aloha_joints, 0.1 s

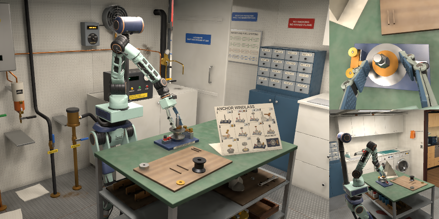R joints 38 29 68 135 89 -29 87, 475 150 988, 48 12 -87, 24 -97 0, 72. Torso joints 393. Base. Camera 1873 -1194 1640, -72 64 -28, 66 75 3
[0.671, 0.515, 1.179, 2.349, 1.558, -0.509, 1.512, 0.52, 0.393, 0.000, 0.000, 0.000]

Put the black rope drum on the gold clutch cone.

[0.716, 0.495, 1.226, 2.342, 1.628, -0.508, 1.445, 0.52, 0.392, 0.000, 0.000, 0.000]
